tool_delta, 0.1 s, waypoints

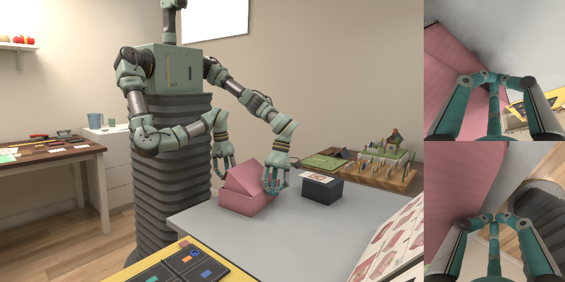R 62 365 953, 16 99 -3, -76 15 64, 5, tips 0 -11 147, 9 5 147, -9 5 147. L 213 376 826, -21 95 -23, 75 0 -66, 0, tips 0 9 143, 8 2 141, -2 -2 143. Base. Camera 1236, 0 22 97, 100 -1 0

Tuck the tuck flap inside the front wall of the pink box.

R501496499488506501502t500498501i500500500m499500500 L499498501500500500500t500501501i499495502m499501501 B500500500
